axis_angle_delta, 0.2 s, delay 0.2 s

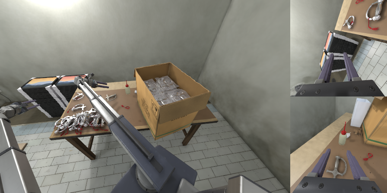R 806 -482 165, -31 -78 -54, -93 37 0, 54. L 1054 21 175, 60 -63 -50, -62 3 -78, 32. Camera 12 -67 761, 44 -59 -68, -80 -60 0

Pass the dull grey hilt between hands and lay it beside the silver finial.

right position: 0.1 0.0 -4.5; rotation: -0.93 0.37 0.01 0.9
left position: -0.1 0.0 -4.5; rotation: -0.74 -0.68 -0.03 1.0
